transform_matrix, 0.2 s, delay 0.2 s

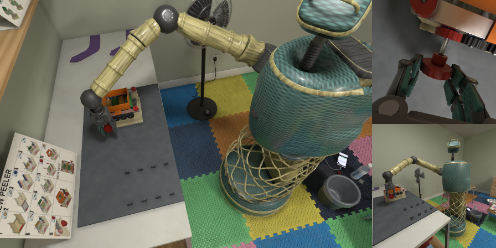R 918 -156 96, 0 1 -100, -100 -5 0, 52. Base. Camera 615 567 1012, -9 -58 -81, -98 20 -4
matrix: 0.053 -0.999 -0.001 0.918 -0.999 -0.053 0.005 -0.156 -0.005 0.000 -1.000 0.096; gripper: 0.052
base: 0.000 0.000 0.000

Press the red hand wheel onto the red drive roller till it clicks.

matrix: 0.052 -0.999 0.000 0.918 -0.999 -0.052 0.005 -0.167 -0.005 0.000 -1.000 0.097; gripper: 0.042
